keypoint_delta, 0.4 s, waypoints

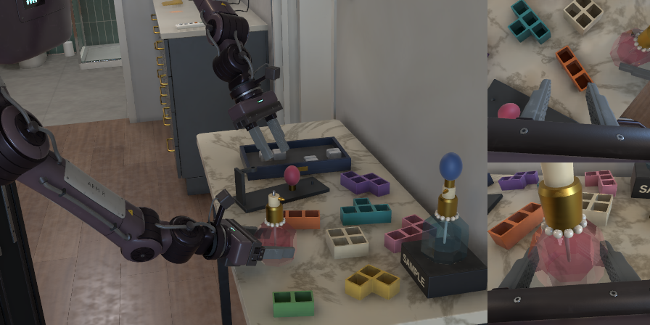R 30 623 1055, 82 34 45, 48 0 -88, 76. L 41 501 1233, 40 84 -37, -67 0 -74, 43. Base. Camera 657, -2 39 92, 100 5 0

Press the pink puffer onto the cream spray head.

R500501501505499491495499509 L506531596503505503503505526 B500499500
